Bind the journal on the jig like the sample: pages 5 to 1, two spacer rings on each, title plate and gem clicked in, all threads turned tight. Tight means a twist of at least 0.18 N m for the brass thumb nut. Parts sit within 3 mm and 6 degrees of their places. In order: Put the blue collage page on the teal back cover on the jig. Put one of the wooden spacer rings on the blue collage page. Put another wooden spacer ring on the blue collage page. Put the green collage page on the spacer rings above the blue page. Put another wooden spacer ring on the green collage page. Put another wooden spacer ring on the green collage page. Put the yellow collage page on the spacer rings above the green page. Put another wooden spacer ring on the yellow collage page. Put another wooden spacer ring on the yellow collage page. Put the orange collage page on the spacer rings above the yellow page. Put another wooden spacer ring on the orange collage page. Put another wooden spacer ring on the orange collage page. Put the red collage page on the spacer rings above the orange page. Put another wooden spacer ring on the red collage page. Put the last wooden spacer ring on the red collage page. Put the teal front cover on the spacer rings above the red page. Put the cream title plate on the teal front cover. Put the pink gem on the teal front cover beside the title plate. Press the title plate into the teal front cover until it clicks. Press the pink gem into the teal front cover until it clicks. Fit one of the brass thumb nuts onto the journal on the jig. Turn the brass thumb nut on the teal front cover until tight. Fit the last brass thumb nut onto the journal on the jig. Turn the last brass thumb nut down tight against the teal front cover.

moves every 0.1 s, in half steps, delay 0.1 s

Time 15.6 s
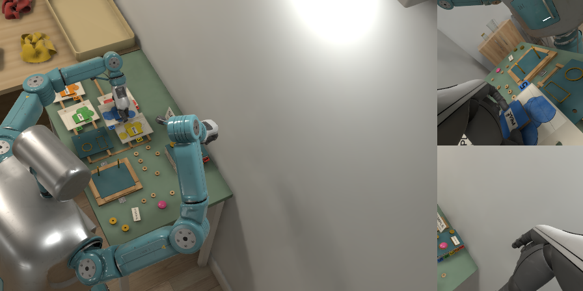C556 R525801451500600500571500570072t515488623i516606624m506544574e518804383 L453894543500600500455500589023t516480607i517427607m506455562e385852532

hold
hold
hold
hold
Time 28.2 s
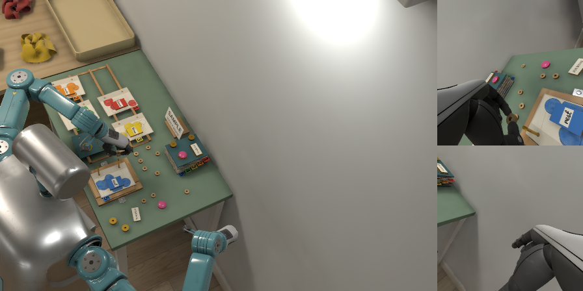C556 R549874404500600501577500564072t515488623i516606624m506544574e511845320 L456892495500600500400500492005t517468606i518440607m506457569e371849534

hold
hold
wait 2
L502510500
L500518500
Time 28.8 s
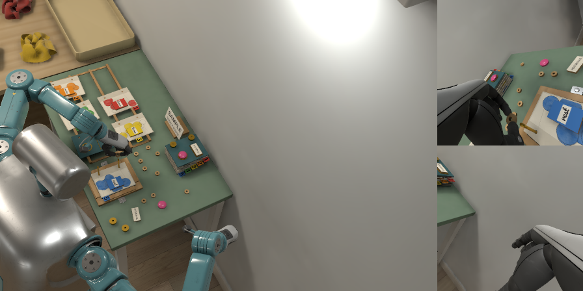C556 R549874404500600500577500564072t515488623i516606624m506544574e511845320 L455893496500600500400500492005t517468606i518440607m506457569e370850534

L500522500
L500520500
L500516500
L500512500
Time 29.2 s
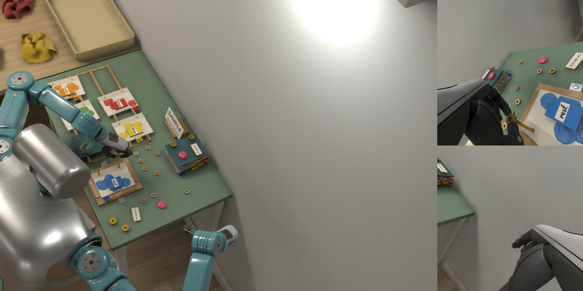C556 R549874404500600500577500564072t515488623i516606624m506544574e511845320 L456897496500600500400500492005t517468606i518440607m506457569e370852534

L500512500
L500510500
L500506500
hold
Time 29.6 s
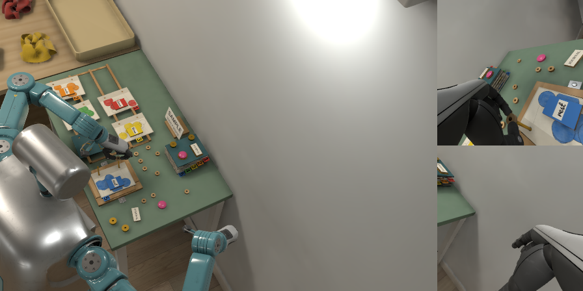C556 R549874404500600500577500564072t515488623i516606624m506544574e511845320 L456899496500600500400500492005t517468606i518440607m506457569e370853534

hold
L500516500
L500534500
L500542500
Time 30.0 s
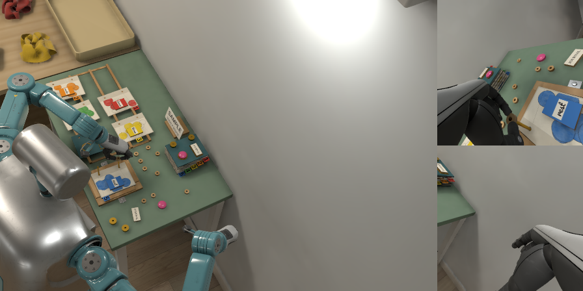C556 R549874404500600500577500564072t515488623i516606624m506544574e511845320 L456901496500600500400500492005t517468606i518440607m506457569e370854534

L500540500
L500538500
L498538500
L500530500
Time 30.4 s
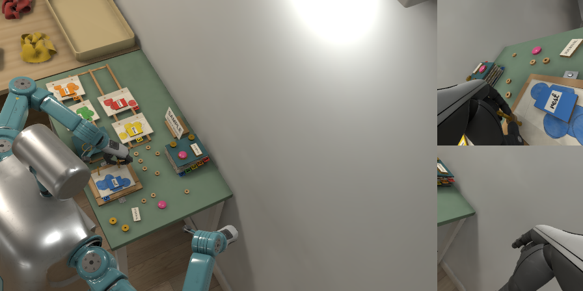C556 R549874404500600500577500564072t515488623i516606624m506544574e511845320 L456909496500600500400500492005t517468606i518440607m506457569e369859533

L500520500t500499500i500502500e500504500
L500510500t500499500i500501500
Lt500501500i500499500
Lt500502500
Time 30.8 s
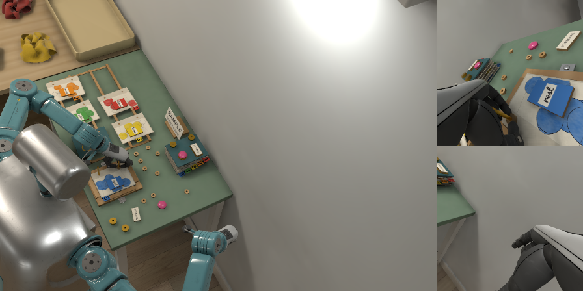C556 R549874404500600500577500564072t515488623i516606624m506544574e511845320 L455914496500600500400500492005t517468607i518440608m506457569e369861533

Lt500503500i500498499
Lt500503500i500497499
Lt500503500i500496500m500500501
Li499496501m500500503
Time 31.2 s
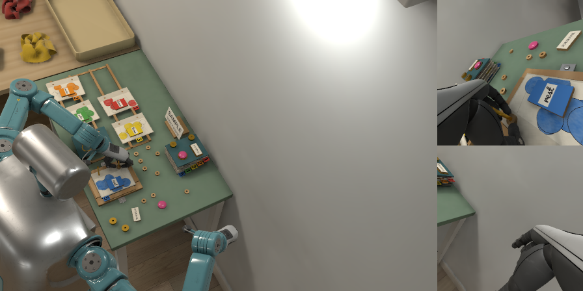C556 R549874404500600500577500564072t515488623i516606624m506544574e511845320 L456914496500600500400500492009t517471606i518437607m506457569e369860533

Lm500500504
hold
Lm500500502
hold
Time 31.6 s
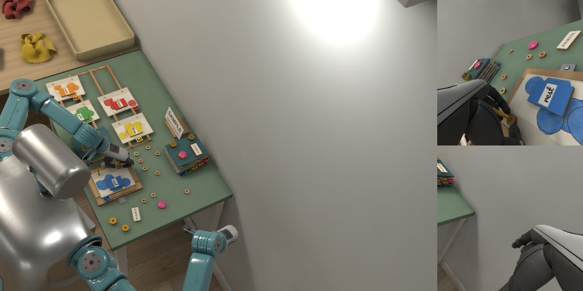C556 R549874404500600500577500564072t515488623i516606624m506544574e511845320 L455914496500600500400500492013t517473606i517433608m506457574e369860533

hold
L500466500
L500432500
L503414504
L510420513
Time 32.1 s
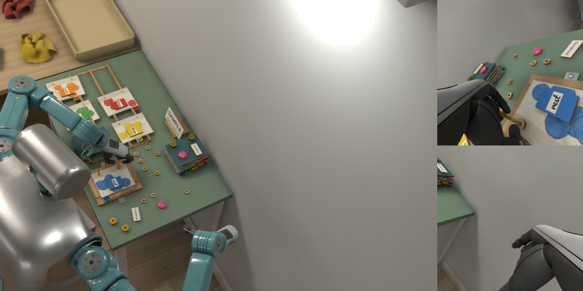C556 R549874404500600500577500564072t515488623i516606624m506544574e511845320 L456905496500600500400500492013t517473606i517433608m506457574e369857533

L527456538
L543500558e514492500
L551540571e518510498
L549560571
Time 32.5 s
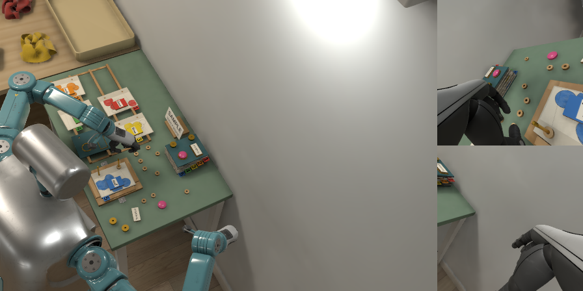C556 R549874404500600500577500564072t515488623i516606624m506544574e511845320 L462899505500600500400500492013t517473606i517433608m506457574e371852534

L539568557
L529560540
L516538520
hold
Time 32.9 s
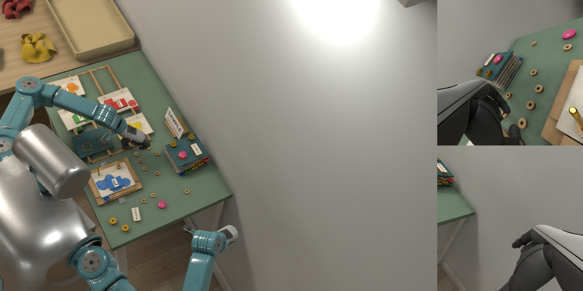C556 R549874404500600500577500564072t515488623i516606624m506544574e511845320 L470911515499600500400499492013t517473606i517433608m506457574e375857533

L500502500
hold
hold
L501510496
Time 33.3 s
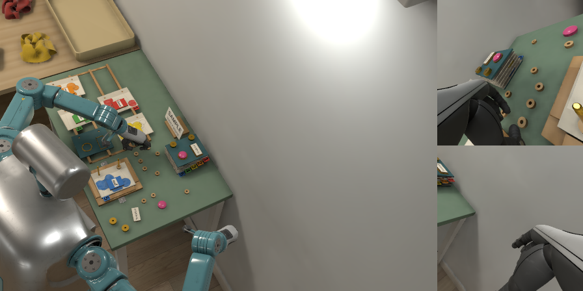C556 R549874404500600500577500564072t515488623i516606624m506544574e511845320 L470912516500600500400500492013t517473606i517433608m506457574e376858533

L501522494
L501528494
L501526496
L500524498
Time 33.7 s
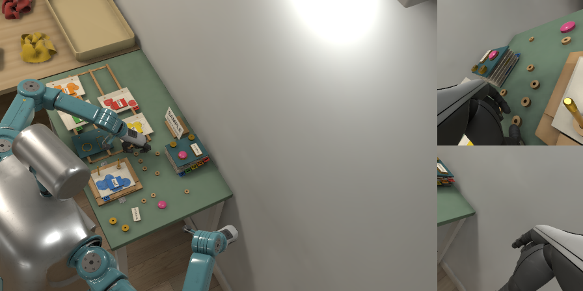C556 R549874404500600500577500564072t515488623i516606624m506544574e511845320 L470916515500600500400500492013t517473606i517433608m506457574e376860533

L500520500
L500512500
hold
hold
Lt500497500i500502501
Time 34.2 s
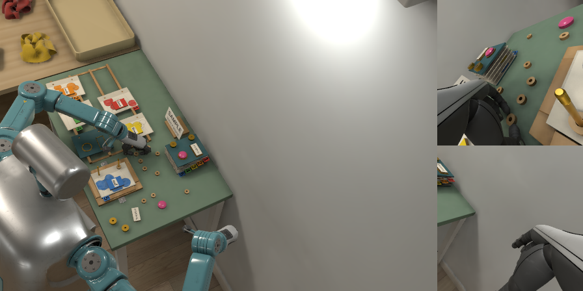C556 R549874404500600500577500564072t515488623i516606624m506544574e511845320 L470919514500600500400500492013t517473606i517434607m506457574e376862532

Lt500495500i500504501
Li501505500
Li501505500
Lt500498500i500505500
Lt501501500i499500500
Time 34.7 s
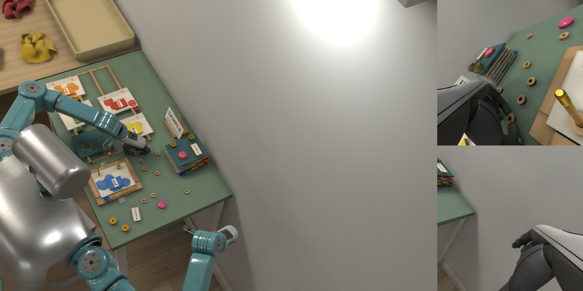C556 R549874404500600500577500564072t515488623i516606624m506544574e511845320 L470919514500600500400500492006t517469606i518438607m506457574e376862532

Li500500499m500500499
Lt500501499m500500497
Lt500499499i500502500
Lt500499500m500500497
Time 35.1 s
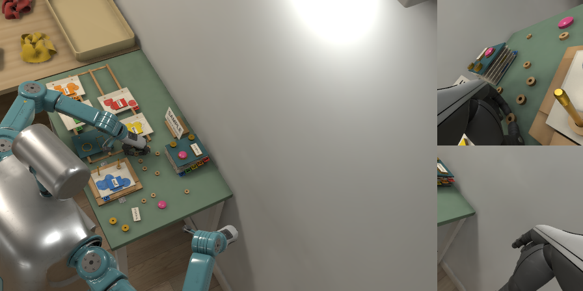C556 R549874404500600500577500564072t515488623i516606624m506544574e511845320 L470919514500600500400500492006t518469606i518439607m506457573e376862532

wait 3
L498502502m500500499
L498500502i500502500
hold
L500500500
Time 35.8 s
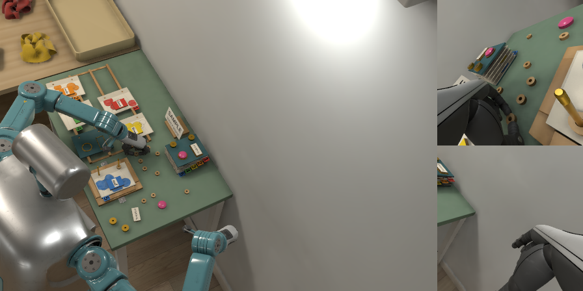C556 R549874404500600500577500564072t515488623i516606624m506544574e511845320 L470919514500600500400500492005t518468606i518440607m506457569e376862532

L500500500
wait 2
L500490500
L498476500
L495454495500508500500e495472505
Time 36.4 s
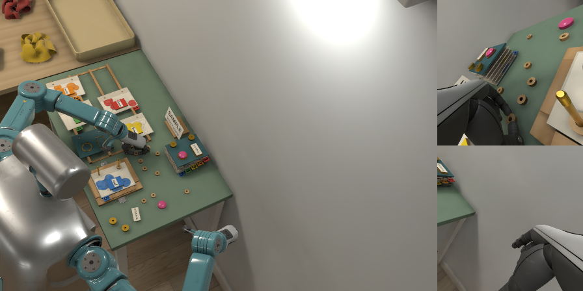C556 R549874404500600500577500564072t515488623i516606624m506544574e511845320 L470918514500600500400500492005t518468606i518440608m506457569e376862532

L486436486500520500500e485460508
L468428470500542500500
L451430455500562500500
L444440447498572500500
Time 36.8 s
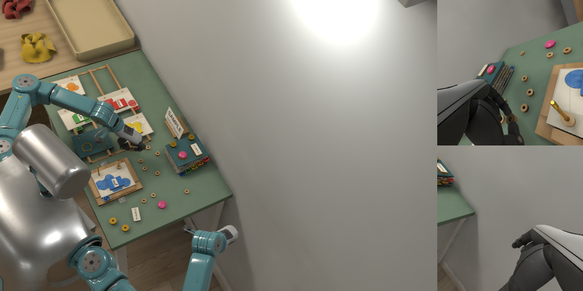C556 R549874404500600500577500564072t515488623i516606624m506544574e511845320 L465905510500600501401500513005t518468606i518440608m506457569e373855534

L443450444498576502500
L441460444498576502500
L441466444500578500500
L441472444500578500500
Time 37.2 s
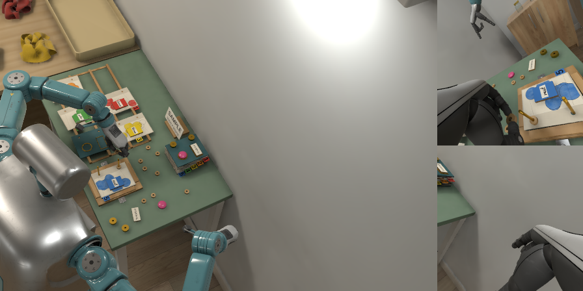C556 R549874404500600500577500564072t515488623i516606624m506544574e511845320 L453895499500600500421500562005t518468606i518440608m506457569e367851534

L441476444498576502500e510494501
L446486449498570502500
L455496458500558502500
L471510474500538502500
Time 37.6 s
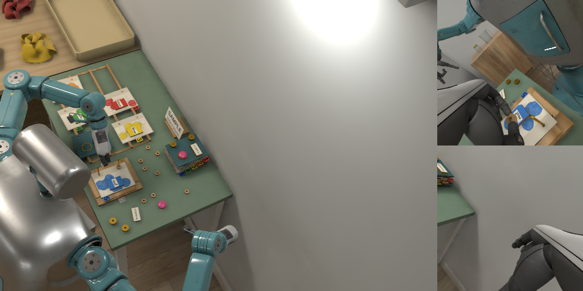C556 R549874404500600500577500564072t515488623i516606624m506544574e511845320 L441890488501600500463500593005t518468606i518440608m506457569e368850534

L488518486500518502500
L497516496
hold
hold
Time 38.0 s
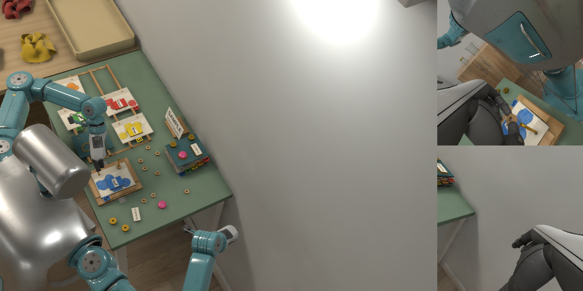C556 R549874404500600500577500564072t515488623i516606624m506544574e511845320 L439893485500600500475500597005t518468606i518440608m506457569e370852534

hold
L500508500
L500516500
L500522500
L500522502
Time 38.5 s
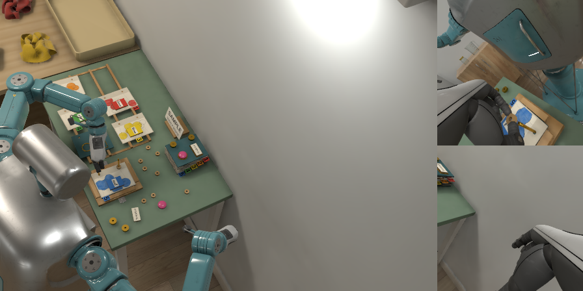C556 R549874404500600500577500564072t515488623i516606624m506544574e511845320 L439895485500600500474500597005t518468606i518440608m506457569e370853534

L500518500
L500512500
L500510500
L500510500
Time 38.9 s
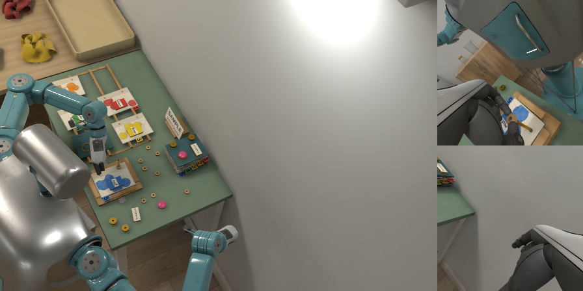C556 R549874404500600500577500564072t515488623i516606624m506544574e511845320 L439899485500600500474500597005t518468606i518440608m506457569e370855534

hold
hold
hold
L500516500
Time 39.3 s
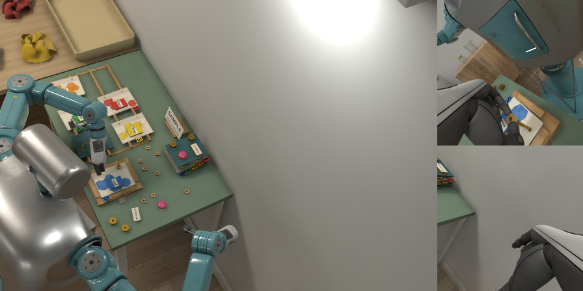C556 R549874404500600500577500564072t515488623i516606624m506544574e511845320 L439900485500600500474500597005t518468606i518440608m506457569e369855534

L500532500
L500542500
L500542500e498512498
L500540500e498510498
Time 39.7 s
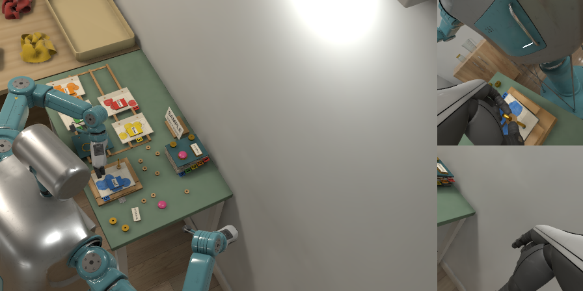C556 R549874404500600500577500564072t515488623i516606624m506544574e511845320 L439906485500600500474500597005t518468606i518440608m506457569e369858533

L500536500
L500528500
L500520500
Li500501500
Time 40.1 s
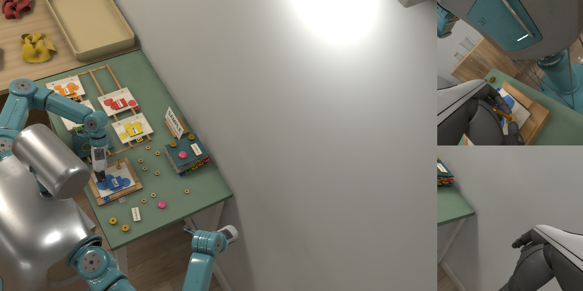C556 R549874404500600500577500564072t515488623i516606624m506544574e511845320 L439913485500600500474500597005t518468606i518440608m506457569e369860533

Lt500501500i500499500
Lt500502500
Lt500503500i500498500
Lt500503500i500497500
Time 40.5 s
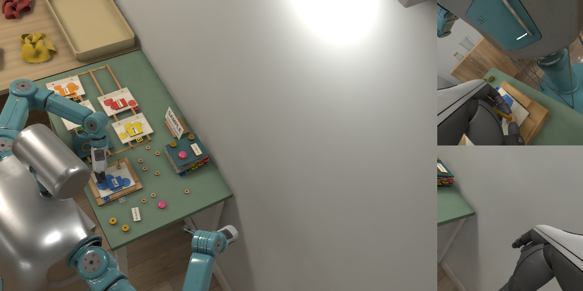C556 R549874404500600500577500564072t515488623i516606624m506544574e511845320 L439914485500600500474500597007t518470606i518439608m506457569e369861533

Li499495500m500500501
Lm500500503
Lm500500504
hold
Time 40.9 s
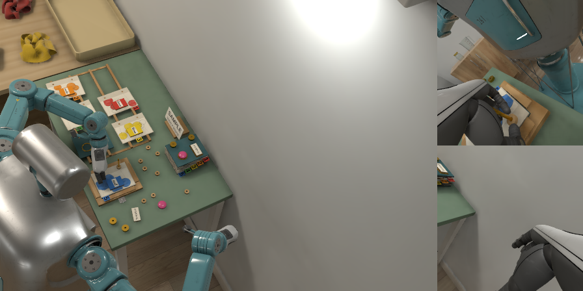C556 R549874404500600500577500564072t515488623i516606624m506544574e511845320 L439914485500600500474500597012t518472606i517434608m506457571e369861533

Lm500500502
hold
Lm500500501
hold
L500484500
L500456500
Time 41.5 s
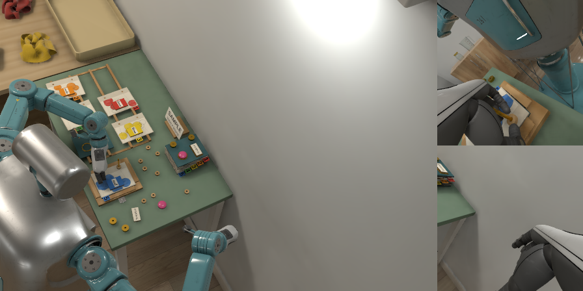C556 R549874404500600500577500564072t515488623i516606624m506544574e511845320 L439914485500600500474500597012t518472606i517433608m506457574e369861533

L498432504t499506500i499495499
L497422508t498511501i499489500
L489432527498496500500t498512503i498488502
L479452558498492500500e456472500
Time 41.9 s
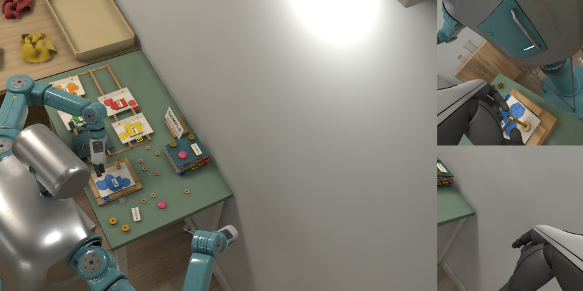C556 R549874404500600500577500564072t515488623i516606624m506544574e511845320 L438900487500600500474500597024t516480607i516426608m506457574e369856533

L467474585500490500500e440478496
L464492594500488500500e438488492
L461504598500488502500e447496489
L461510600500486502500e453500488
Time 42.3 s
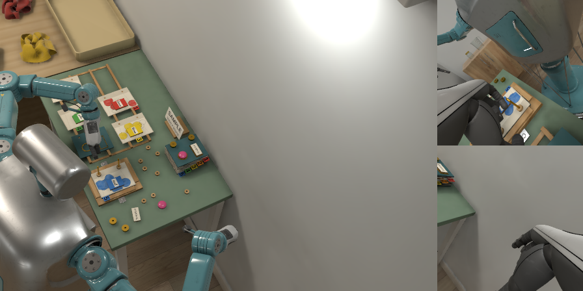C556 R549874404500600501577500564072t515488623i516606624m506544574e511845320 L431895504500600499466501594032t515486609i515420610m506457574e358852533

L461514598502486500500e459500489
L461518598502488500500e469498492
L463522598502488500500e477500493
L463524598502488500500e488500497
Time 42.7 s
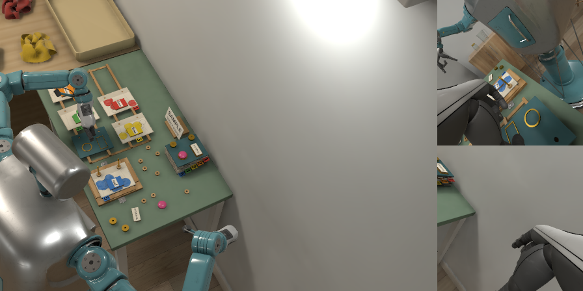C556 R549874404500600500577500564072t515488623i516606624m506544574e511845320 L423898525500600499458501591032t515486609i515420610m506457574e349852531

L464526596502488500500
L464530594500486502500
L467534583500488502500
L476534565502492500500
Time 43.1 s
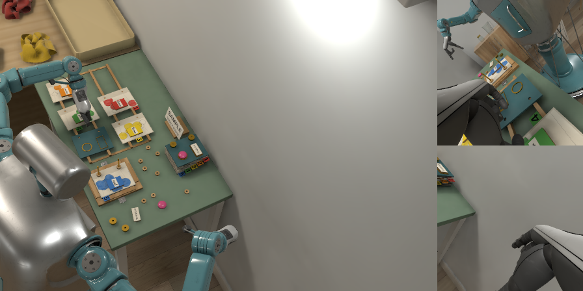C556 R549874404500600500577500564072t515488623i516606624m506544574e511845320 L416904545500600499449501586032t515486609i515420610m506457574e348853530

L485526542
L494514519502498500500
hold
hold
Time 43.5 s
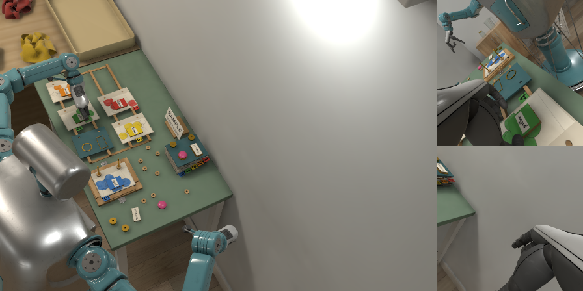C556 R549874404500600500577500564072t515488623i516606624m506544574e511845320 L413908552500600500447501585032t515486609i515420610m506457574e350854530

hold
L497510496
L493520493
L493526495
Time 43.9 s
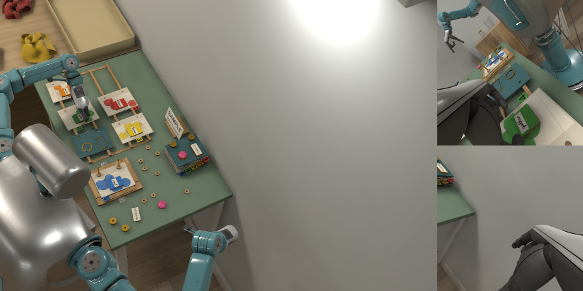C556 R549874404500600500577500564072t515488623i516606624m506544574e511845320 L412910552500600500447500585032t515486609i515420610m506457574e349855530

L496526498
L498522500
L500518500
L500510500
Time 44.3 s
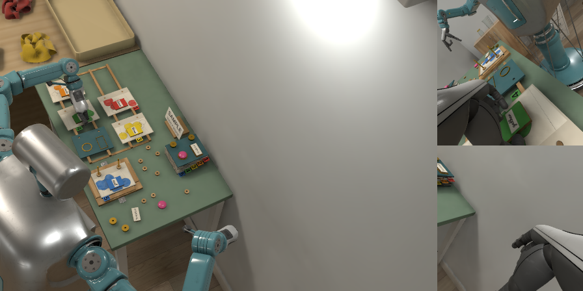C556 R549874404500600500577500564072t515488623i516606624m506544574e511845320 L412915551500600500447500585032t515486609i515420610m506457574e349856530

L500508500
hold
Lt501495498i501505498
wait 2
Lt501496499i501505500
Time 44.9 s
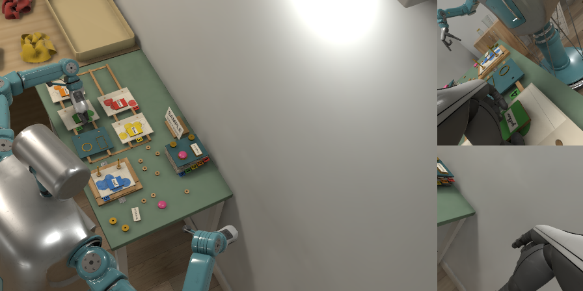C556 R549874404500600500577500564072t515488623i516606624m506544574e511845320 L412915551500600500447500585028t516483607i516424608m506457574e349856530

Lt501495500
Lt500501500i501505500
Lt500499500i500502500
Lt500494498i500505498m500500498
Lt500488497i501509496m500500497
Li502510496m500500497
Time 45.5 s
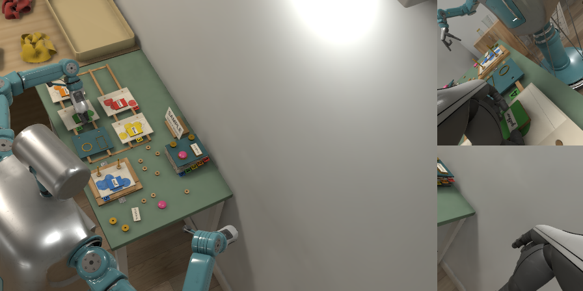C556 R549874404500600500577500564072t515488623i516606624m506544574e511845320 L412916551500600500447500585023t516480606i517428607m506457573e349857530

Lt501488497i502511497m500500497
Lm500500497
Lm500500497
Lm500500497
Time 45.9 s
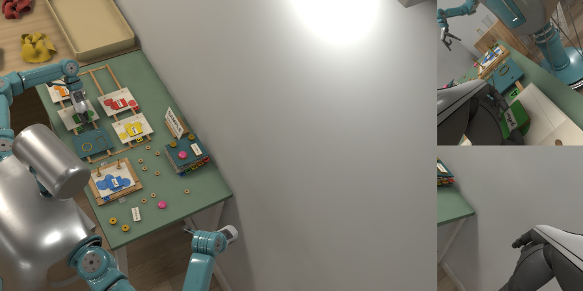C556 R549874404500600500577500564072t515488623i516606624m506544574e511845320 L412915551500600500447500585023t517480606i517428607m506457569e349857530

hold
L500500500m500500497
L500490500
L502478496
L512466481m500499498
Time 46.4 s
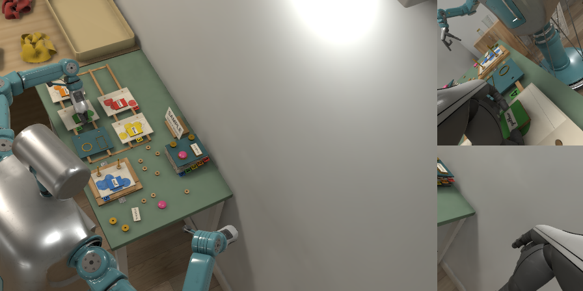C556 R549874404500600500577500564072t515488623i516606624m506544574e511845320 L412915551500600500447500585023t517480607i517428607m506457565e349856530

L523460461
L536458436500502502500e492482499
L549460418
L554464408
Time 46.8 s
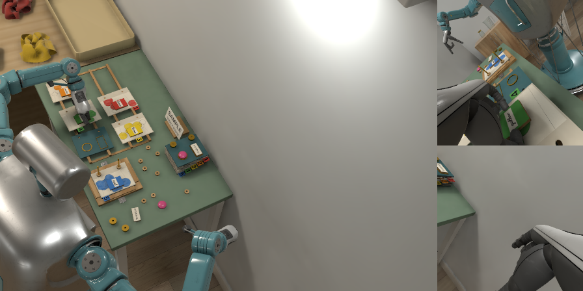C556 R549874404500600500577500564072t515488623i516606624m506544574e511845320 L416907544500600500447500585023t517480607i517428607m506456563e347854530

L555470404498502500500
L555472404
L557474404498504500500
L556474406e541494511
